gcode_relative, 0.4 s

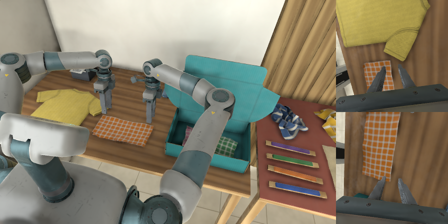R 602 -50 45, -20 0 -98, 98 0 -20, 45. L 602 182 45, -21 0 -98, 98 0 -21, 44. Base. Camera -126 -287 840, 70 15 -70, 24 -97 3

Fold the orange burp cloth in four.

T1 G91 G1 X-3.5 Y13.8 Z34.1 A-0.3 B-10.8 C9.8 S50.5
T2 G91 G1 X2.3 Y16.0 Z35.8 A-0.2 B-11.4 C9.7 S48.2
